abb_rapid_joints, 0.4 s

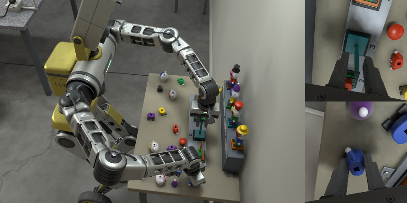R joints 101 53 -122 91 -83 56 1, 506 -292 18, 16 11 -98, -55 84 0, 25. L joints 98 -9 -106 50 107 -82 -31, 512 -70 99, 0 0 -100, -100 -4 0, 24. Torso joints 351. Base. Camera 432 -844 1110, -11 64 -76, 99 17 0
T_ROB_R: MoveAbsJ [101.2,52.9,-121.9,90.8,-83.2,55.9,1.4], vmax, fine, tool0;
T_ROB_R: g_MoveTo 25.4;
T_ROB_L: MoveAbsJ [98.0,-8.8,-105.7,50.1,106.9,-82.5,-31.0], vmax, fine, tool0;
T_ROB_L: g_MoveTo 23.8;
Set_torso [350.6];
Set_base [0.0,0.0,0.0];

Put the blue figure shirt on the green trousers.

T_ROB_R: MoveAbsJ [103.1,53.2,-121.5,91.8,-83.1,57.7,4.2], vmax, fine, tool0;
T_ROB_R: g_MoveTo 19.4;
T_ROB_L: MoveAbsJ [98.8,-9.0,-105.0,49.8,107.0,-83.6,-31.0], vmax, fine, tool0;
T_ROB_L: g_MoveTo 25.8;
Set_base [-0.1,0.0,0.0];
